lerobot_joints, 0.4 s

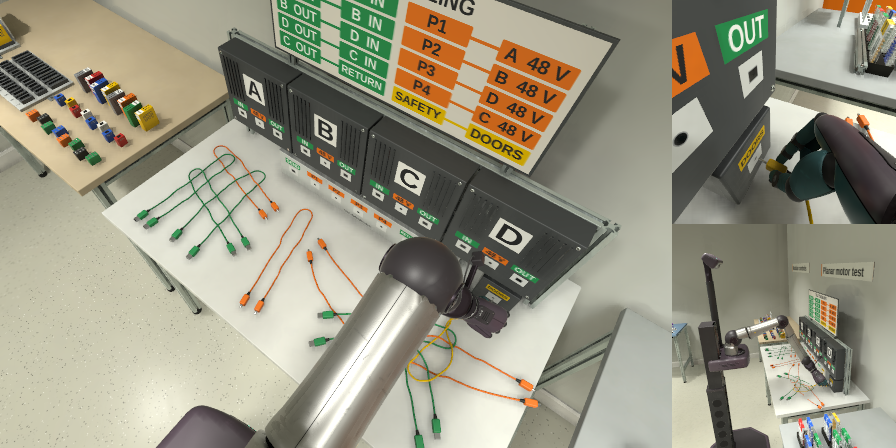R joints 0 76 -4 75 83 -31 7, 697 -136 850, 53 3 -85, 5 -100 0, 2, tips 16 33 125, 16 57 126, 7 45 62, -10 43 56, -22 42 51. Torso joints 826. Base. Camera 157 -41 1760, 46 32 -83, 60 -80 3
{"j1.pos": 0.5, "j2.pos": 76.0, "j3.pos": -4.4, "j4.pos": 75.3, "j5.pos": 82.7, "j6.pos": -31.2, "j7.pos": 6.9, "grip.pos": 2, "thumb_x.pos": 16.4, "thumb_y.pos": 33.4, "thumb_z.pos": 124.7, "index_x.pos": 15.8, "index_y.pos": 56.8, "index_z.pos": 126.0, "middle_x.pos": 6.6, "middle_y.pos": 44.7, "middle_z.pos": 62.2, "ring_x.pos": -10.0, "ring_y.pos": 43.3, "ring_z.pos": 55.5, "little_x.pos": -22.0, "little_y.pos": 41.6, "little_z.pos": 50.5, "t1.pos": 825.5, "forward.pos": 0.0, "left.pos": 0.0, "turn_left.pos": 0.0}

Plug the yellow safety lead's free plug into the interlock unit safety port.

{"j1.pos": 0.4, "j2.pos": 76.3, "j3.pos": -5.3, "j4.pos": 74.2, "j5.pos": 82.2, "j6.pos": -29.4, "j7.pos": 6.1, "grip.pos": 0, "thumb_x.pos": 16.1, "thumb_y.pos": 43.2, "thumb_z.pos": 122.0, "index_x.pos": 17.1, "index_y.pos": 47.0, "index_z.pos": 122.9, "middle_x.pos": 6.6, "middle_y.pos": 44.2, "middle_z.pos": 62.6, "ring_x.pos": -10.4, "ring_y.pos": 42.8, "ring_z.pos": 55.8, "little_x.pos": -21.5, "little_y.pos": 41.4, "little_z.pos": 50.6, "t1.pos": 825.7, "forward.pos": 0.2, "left.pos": 0.1, "turn_left.pos": 0.0}
